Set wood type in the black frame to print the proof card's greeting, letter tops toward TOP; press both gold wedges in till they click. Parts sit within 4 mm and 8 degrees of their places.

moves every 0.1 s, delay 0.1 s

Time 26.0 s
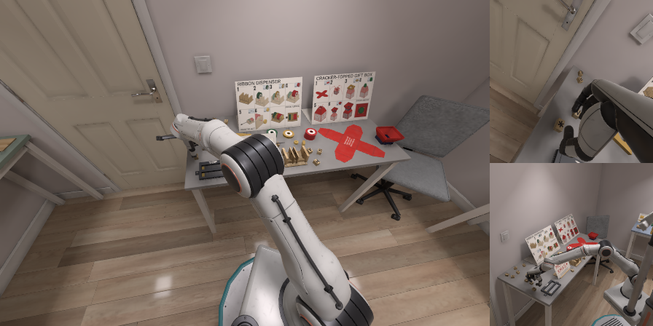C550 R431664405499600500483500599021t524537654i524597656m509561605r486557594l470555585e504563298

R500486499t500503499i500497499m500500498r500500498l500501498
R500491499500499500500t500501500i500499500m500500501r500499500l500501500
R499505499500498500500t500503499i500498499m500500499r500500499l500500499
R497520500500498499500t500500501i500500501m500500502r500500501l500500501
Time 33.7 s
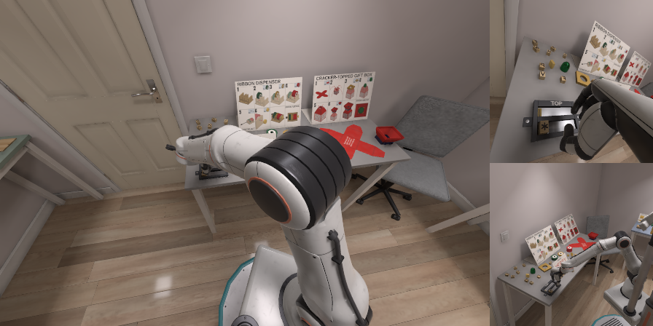C550 R462662374494600502544501590015t525541655i525592657m509562605r486557593l470556582e517542277

R550503506499528498500
R553505506499528498500
R555506507499528498500
R557507507499527498500
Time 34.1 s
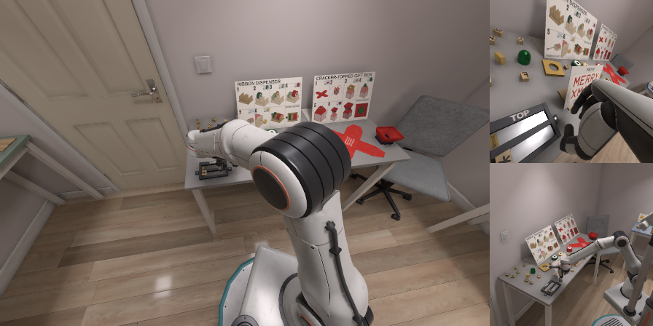C550 R480663377496600502572501569015t525541655i525592657m509562605r486557593l470556584e519543282

R556507507499527498500
R556507508499528498500
R555507508499528498500
R551506507499526499500
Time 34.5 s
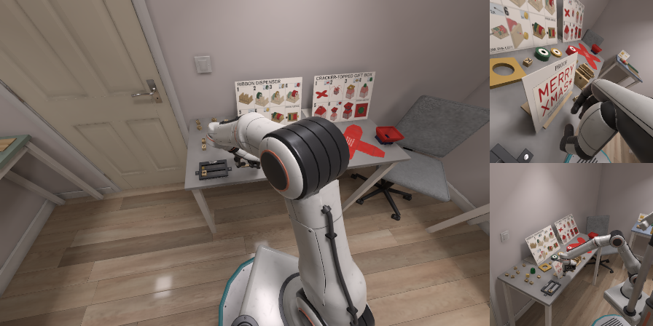C550 R507666381498600502596501529015t525541655i525592657m509562605r486557593l470556584e522546289

R546506506499524499500
R539507505499522499500
R531508505499518499500
R523511503499514499500
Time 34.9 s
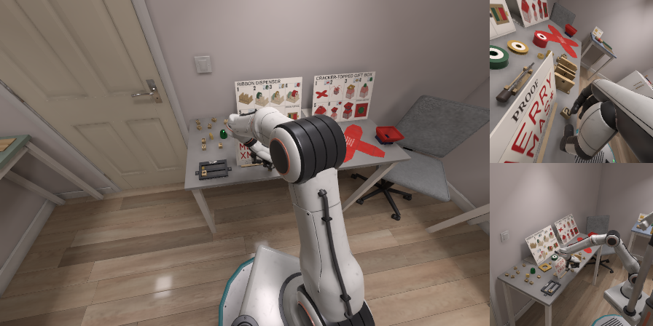C550 R526669385499600501600501493015t525541655i525592657m509562605r486557593l470556584e527551298

R516515501499510499500
R509515500
R504512500
R501506499501500500500
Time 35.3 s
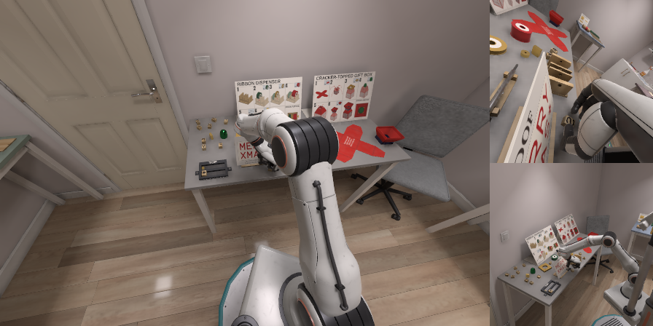C550 R533675386500600499597500478015t525541655i525592657m509562605r486557593l470556584e528557305

hold
hold
R500499499500500500500t500503500i500497500
Rt500509500i501491500
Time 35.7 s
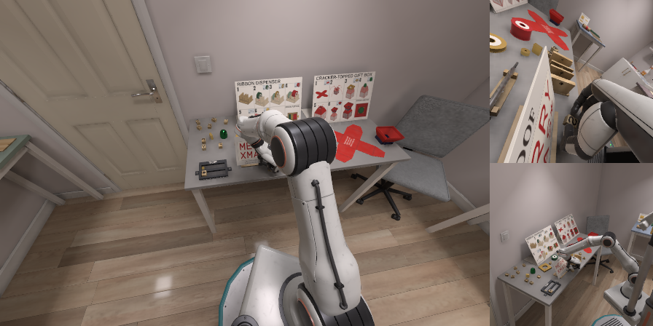C550 R534677386500600500597500478015t525541655i525592657m509562605r486557593l470556584e528557305

Rt499512500i501489500
R501499499t500502499i500498499
Rt500501498i500498498m500500497r500500497l501500498
Rm500500495r500500496l501500496
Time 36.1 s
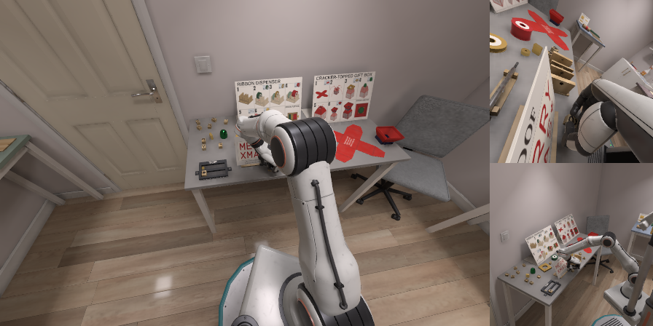C550 R534677386500600500597500478004t524548656i525585658m509562605r486557593l470556584e528557305

R500498499t501503499i501497499r500500496
R498491499i501497499m500500495r500500496l500501497
R494485498501498500500t501505499i501496499m500500496r499501496l500501497
R484483496503495499500t500506498i500495498m500500496l500501497
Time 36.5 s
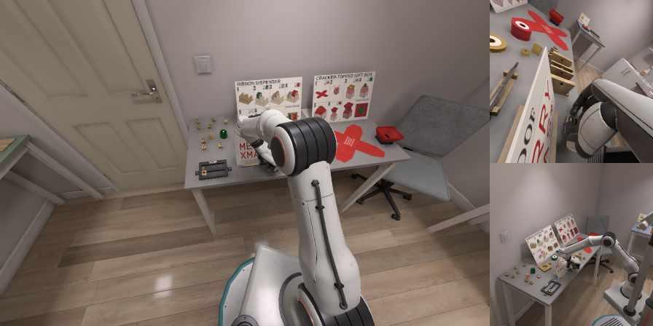C550 R533676386500600500597500478005t525547654i526585656m509562600r486557589l470556580e528557305

R472485494504491499500i500494498m500500496r500501496l500501497
R459488493505488499500t500507497i501493497m500500496l500501497
R452490492507486499500t501508497m500501496r500501497l501501497
R449491491507487500500i502492497m500501497r499501497l500501497
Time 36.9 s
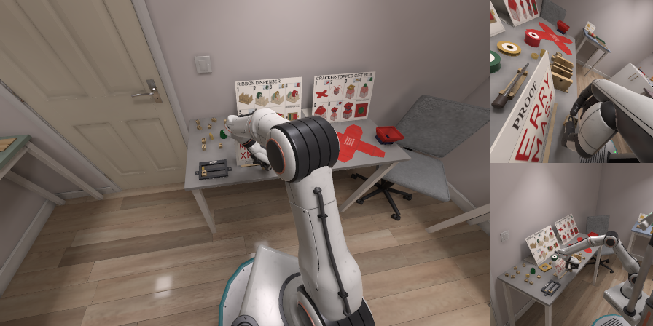C550 R521670384500600505599500490004t524548655i525585657m509562594r486558584l469558576e524552298

R448491491506487501500m500501497r499501497
R447492492505489501500
R447493492504491501500i501492496m500501498r500502498l500501499
R447494493503494501500
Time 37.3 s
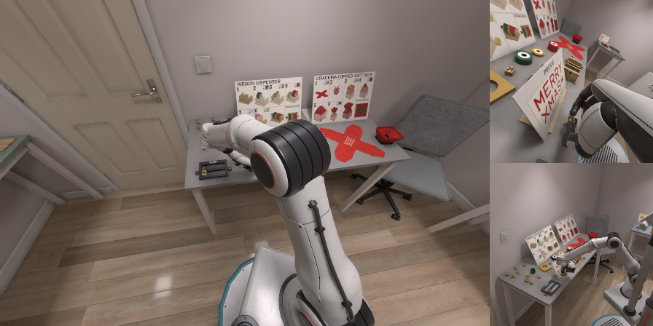C550 R499666381499599515600500509005t524548655i526585657m509563590r486559581l469559573e517549291

R448495493502497501500
R449497493
R451498494
R455500494
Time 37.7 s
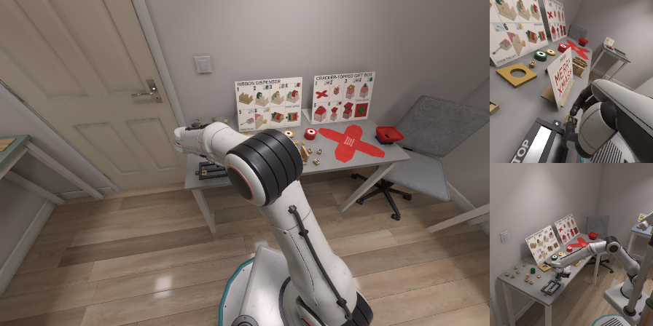C550 R476664378498598518599499514005t524548655i526584657m509564589r486560580l468560573e507554289

R461502495
R469504496
R476506497500499502500
R486508498
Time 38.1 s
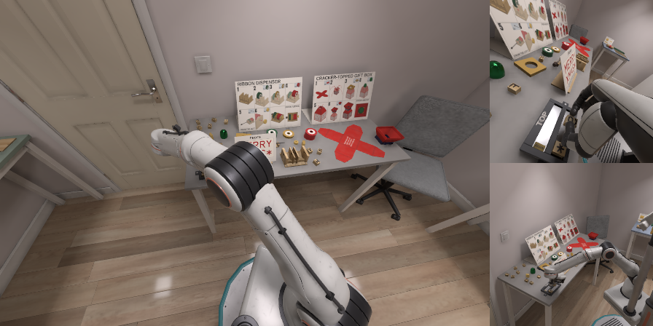C550 R458665376498598518599499514005t525548655i526584657m509564589r486560580l468560573e498562291

R494508499
R499505499
hold
hold
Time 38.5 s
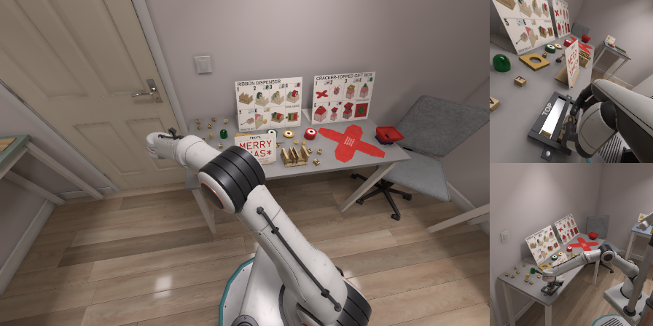C550 R454669375497598518599500515005t525548655i526584657m509564589r486560580l468560573e495565291

hold
R501500499
R501502499
R500504499
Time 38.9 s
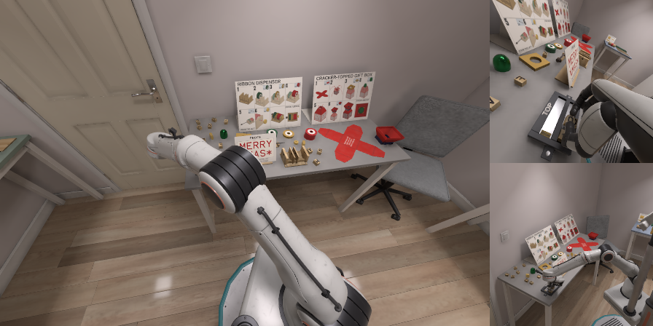C550 R454669375497598518599501515005t525548655i526584657m509564589r486560580l468560573e496564291

R500505499
R501504499
R501504498
R501503498
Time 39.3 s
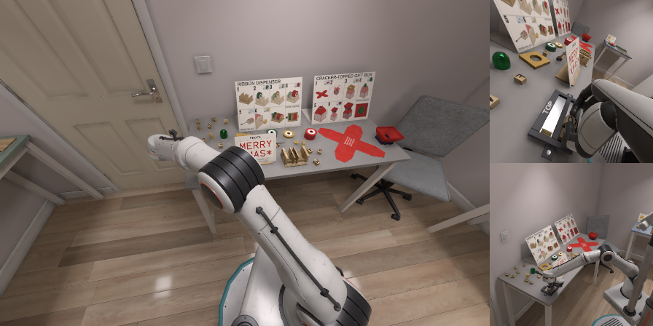C550 R454671375497598518599501515005t525548655i526584657m509564589r486560580l468560573e495565291

R501501496
R501499496
R501499496499500500500
R501500499494500499500
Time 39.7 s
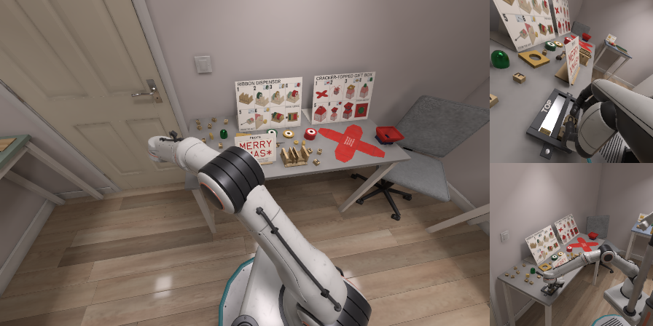C550 R454672374497598518599501515005t525548655i526584657m509564589r486560580l468560573e495565291

R501501501489500498500
R500503503488500498500
R500502504488500499500
R500502503492500499500
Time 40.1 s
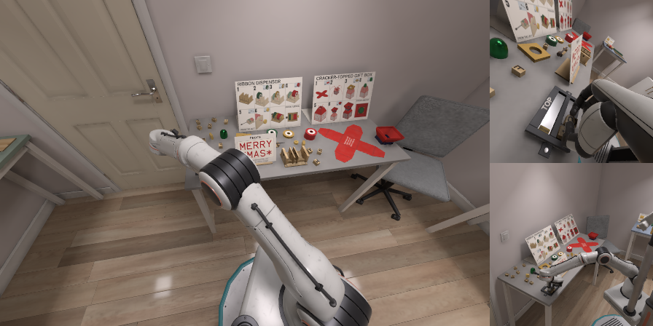C550 R454672374500600503599500515005t525547655i526584657m509564589r486560580l468560573e494570295

R499502502
R497502500
R496501498
R497500498500500500500
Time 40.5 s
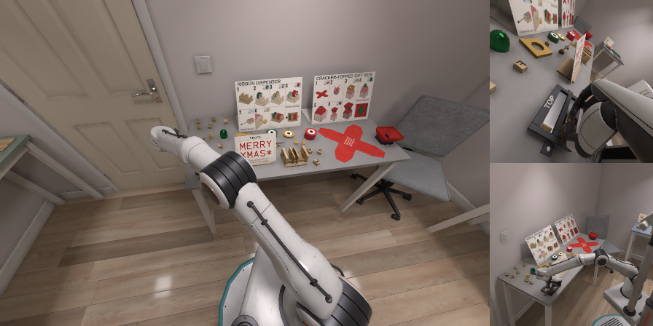C550 R453674375501600498599500515005t525548655i526584657m509564589r486560580l468560573e492576298

R499500499
hold
hold
R500500499t501506498i501495498
Rt500501499i500499499
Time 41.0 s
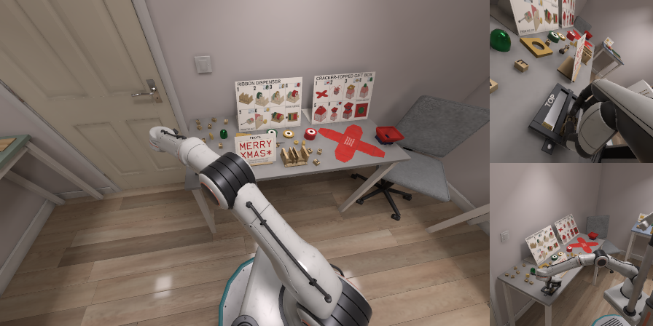C550 R452674375501600498599500515005t525548655i526584657m509564589r486560580l468560573e492576298

R500499499t500499500i500501500
R500498499t500498500i500502500
R500497499t500497500i500503500
R501494499t500498500m500499505r500499502l501498503
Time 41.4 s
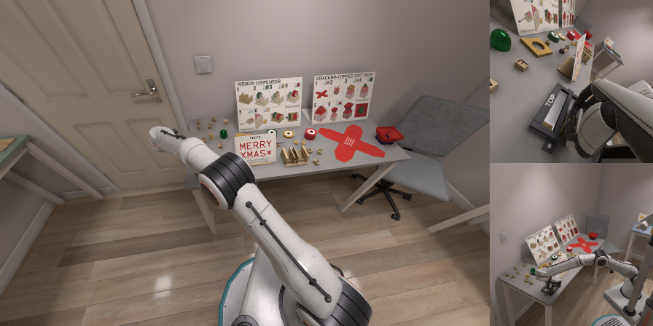C550 R452674374501600498599500515006t525547655i526585657m509564589r486560580l468560573e492577298

R504489500i499502500m500499508r500496505l500498504
R510484501500501500500m500499508r500498509l501497508
R522482504500503500500m500500508r500499506l500499505
R533482508500505500500m500499507r500500504l500501504
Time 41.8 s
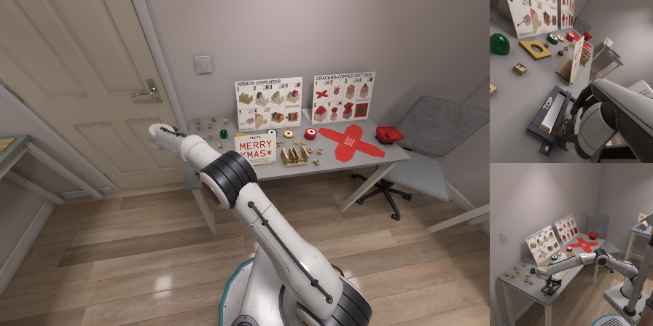C550 R454670375501600498599500515009t525545655i525588657m509563597r486557585l469557577e493574298

R544483511500506500500m500498505r500500503l501500502
R550484512500506500500m499500503r500500503l501500502
R554484513501507500500m499500502r500500503
R553485512501507499500r500500503l500499502
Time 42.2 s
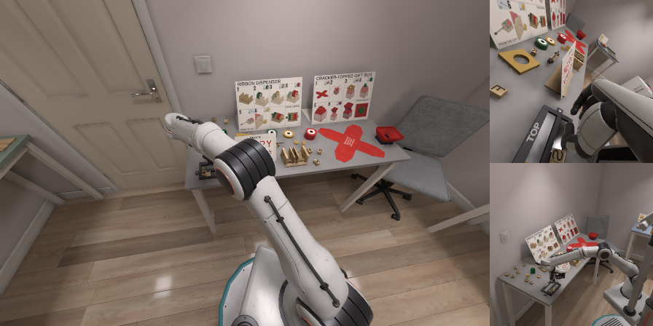C550 R471663380500600498600500507009t525545655i525588657m509561603r486557590l469557582e503565299

R554486512500507499500
R554487512500507499500r500500502
R555487513500506499500m500501501l501499501
R554488513500506499500
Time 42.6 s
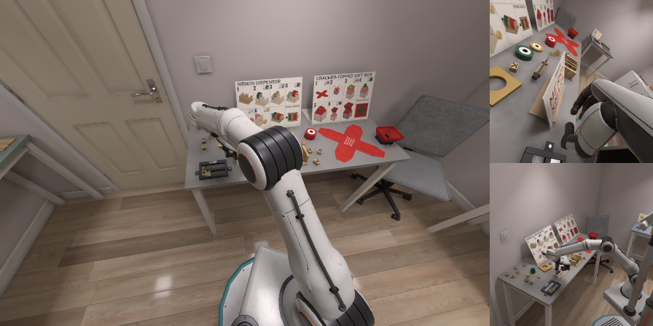C550 R494657386499600499600501496009t525545655i525589657m508561605r486557593l469556584e514558300

R553488512501505499500
R554488512501505499500
R555488512501504499500
R554489512500504499500
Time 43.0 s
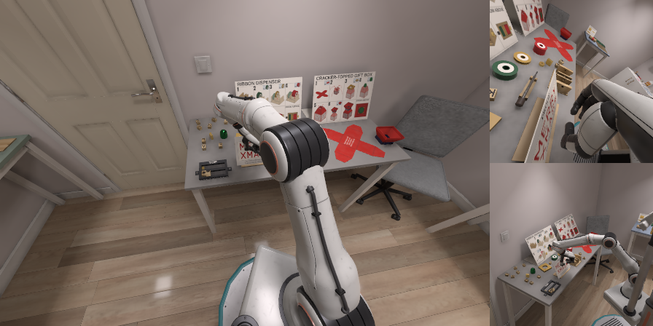C550 R517652392499600499599501488009t525545655i525589657m509562605r486557594l470555584e524555301

R554489512500503499500
R553491513500502499500
R553493514501502499500
R554496516
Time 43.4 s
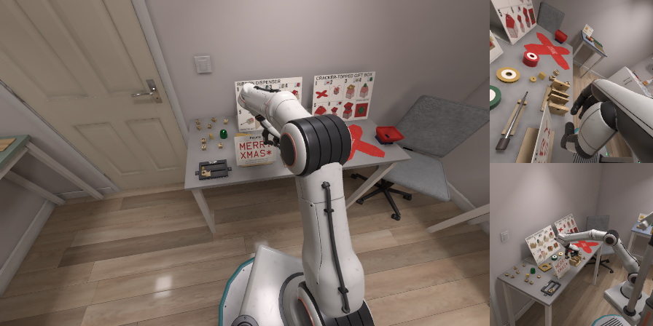C550 R537648397499600499599501484009t525545655i525589657m509562605r486557594l470555584e533554303

R553500518
R551504521
R547510525
R543517529
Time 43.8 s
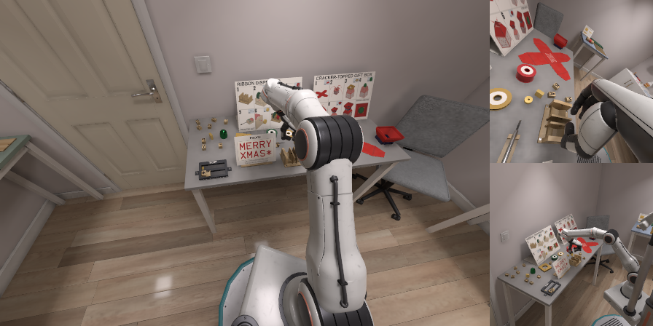C550 R563648407499600499599501483009t525545655i525589657m509562605r486557594l470555584e541557308

R538523532
R533527532
R525529529
R520529526
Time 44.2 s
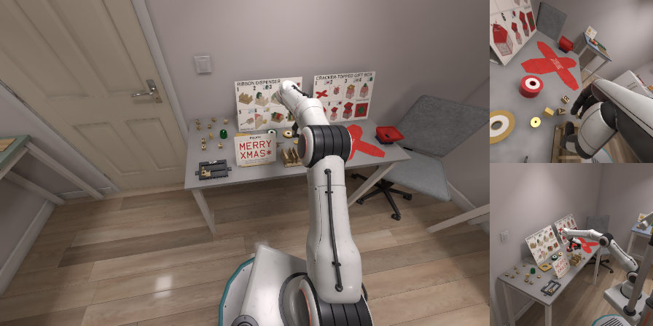C550 R579657420499600498598501483009t525545655i525589657m509562605r486557594l470555584e548573320

R514526519
R509523513
R504518507
R501514503
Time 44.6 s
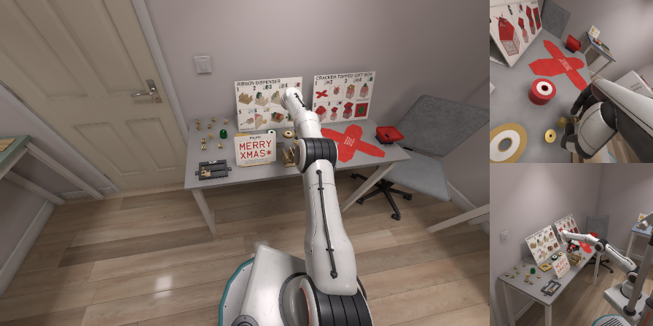C550 R586669429499600499599500483009t525545655i525589657m509562605r486557594l470555584e551590328

R499507500
hold
hold
hold
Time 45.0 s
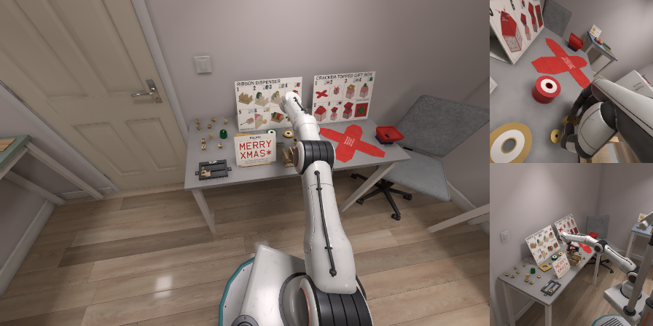C550 R586673430500600500599500483009t525545655i525589657m509562605r486557594l470555584e551592328

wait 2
Rt500505500i501494500
hold
Ri501494500
Rt499503499i500494499
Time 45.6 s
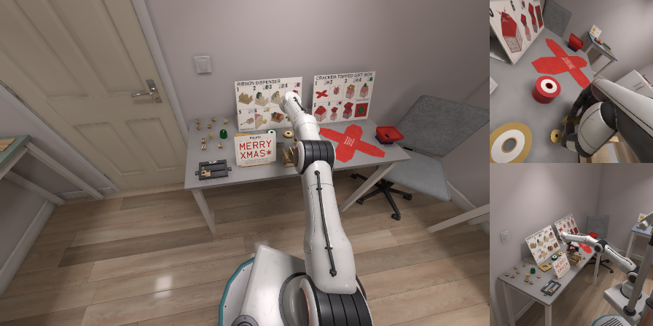C550 R586673430500600500599500483004t525548655i526585657m509562605r486557594l470555584e550591328

Ri500494500
Rt500503500i500494500
Rt500499500i500499499
Rt501502498i501497497m500500499r500500498l500500499
